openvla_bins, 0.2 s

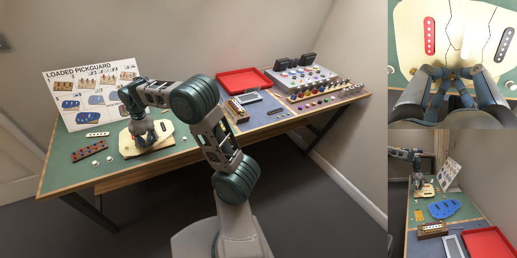R -219 57 777, -1 69 72, 95 22 -20, 20, tips 0 -19 157, 20 0 157, 0 19 157, -19 0 157. Base. Head -13 47. Camera 647, 0 -69 -73

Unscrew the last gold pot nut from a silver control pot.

128 128 128 128 128 128 19 128 130 128 126 128 128 128 126 128 130 128 128 128 128 128 128 128
